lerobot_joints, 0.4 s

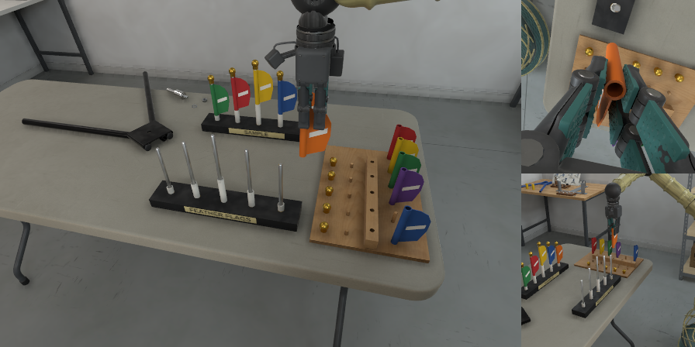R joints 136 41 55 105 122 84 2, 688 -197 1048, -2 -2 -100, 75 -66 0, 15. Torso joints 495. Camera 235 129 1394, 68 -31 -66, -45 -89 -5
{"j1.pos": 136.5, "j2.pos": 41.5, "j3.pos": 55.5, "j4.pos": 105.1, "j5.pos": 122.2, "j6.pos": 83.8, "j7.pos": 2.3, "grip.pos": 13, "t1.pos": 495.4}

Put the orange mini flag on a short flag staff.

{"j1.pos": 134.4, "j2.pos": 36.9, "j3.pos": 56.5, "j4.pos": 101.2, "j5.pos": 123.1, "j6.pos": 82.4, "j7.pos": 2.7, "grip.pos": 0, "t1.pos": 495.4}
